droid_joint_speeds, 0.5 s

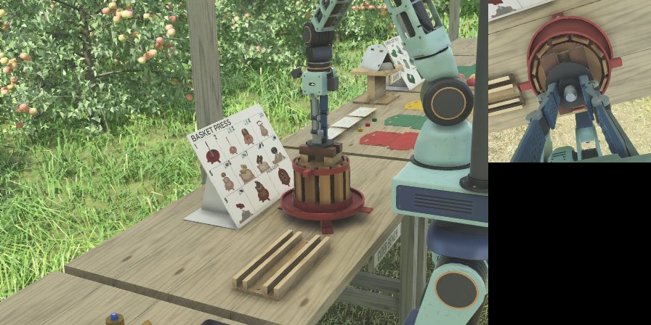R joints -19 19 -46 120 18 48 -38, 403 -145 1044, 1 0 -100, 0 -100 0, 33. Torso joints 425. Base. Camera -276 1368 1509, 50 -81 -31, -86 -51 -6

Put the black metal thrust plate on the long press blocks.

[0.01, 0.02, 0.00, -0.01, 0.00, 0.02, 0.00, 0.62, 0.000, 0.000, 0.000, 0.000]
